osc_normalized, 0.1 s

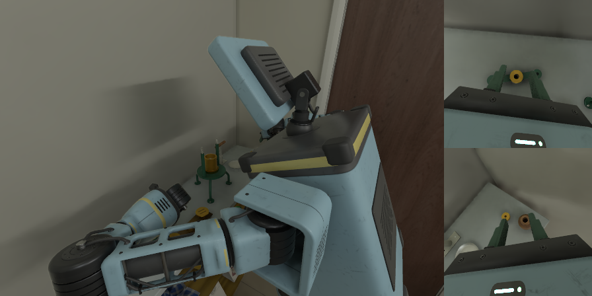R 487 -568 122, 57 -41 -71, -59 -81 -1, 44. L 520 222 66, 65 -4 -76, -7 -100 -1, 48. Base. Camera -58 530 636, 58 -70 -43, -78 -63 -3

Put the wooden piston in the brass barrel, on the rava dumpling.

[0.023, -0.044, -0.060, -0.007, 0.002, -0.013, 0.20, 0.000, 0.000, 0.000, 0.000, 0.000, 0.000, 0.12, 0.000, 0.000, 0.000]
